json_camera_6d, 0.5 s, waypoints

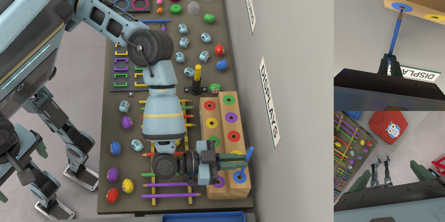R -305 134 866, 0 52 85, -56 71 -44, 110. L 202 135 1099, 100 -3 3, -4 -85 52, 10. Camera 1206, 0 -53 -85
{"right": {"position": [-0.305, 0.134, 0.866], "rotation": [0.831, 0.475, -0.289, -0.556, 0.707, -0.437], "gripper": 0.110}, "left": {"position": [0.202, 0.135, 1.099], "rotation": [-0.008, 0.524, 0.852, -0.041, -0.851, 0.523], "gripper": 0.010}}

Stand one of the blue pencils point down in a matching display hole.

{"right": {"position": [-0.304, 0.134, 0.866], "rotation": [0.832, 0.475, -0.289, -0.555, 0.707, -0.438], "gripper": 0.110}, "left": {"position": [0.202, 0.140, 1.107], "rotation": [-0.006, 0.524, 0.851, -0.040, -0.851, 0.524], "gripper": 0.008}}
